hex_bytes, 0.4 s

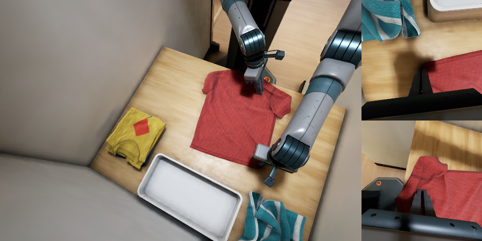R 255 794 401, 30 92 -24, -45 -8 -89, 6. L 224 792 85, 0 100 0, -92 0 39, 3. Camera 812, -12 94 33, 99 12 0

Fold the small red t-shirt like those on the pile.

800800800800800800EF88B58A47FA7FD7F9897FF5
